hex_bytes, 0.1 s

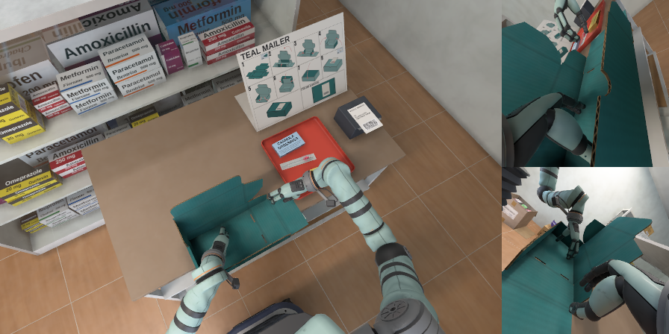R 92 934 318, -34 94 -7, -92 -34 -17, 30, tips 13 18 104, 18 61 105, 4 60 105. L -99 988 179, -17 98 7, -25 3 -97, 81, tips 12 11 103, 18 -89 104, 3 -89 105. Base. Camera 1719, 0 91 42, 100 0 0

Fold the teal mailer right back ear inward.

7A17D18167B780B7E5BA6800800800800800800800800800800800800800800800000800800800800800800800800800800800800
